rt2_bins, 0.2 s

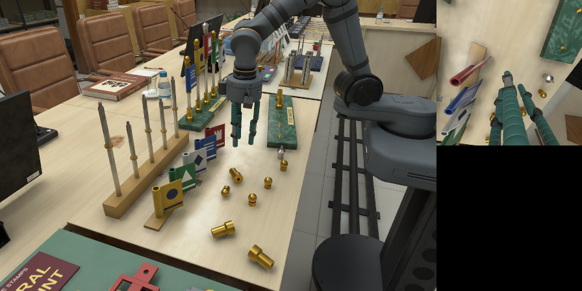R 513 152 71, 0 -1 -100, -40 -92 1, 42. Base. Camera 296 938 535, 30 -80 -52, -94 -35 0

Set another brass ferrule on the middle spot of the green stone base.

0 128 128 128 128 128 128 171 128 165 128
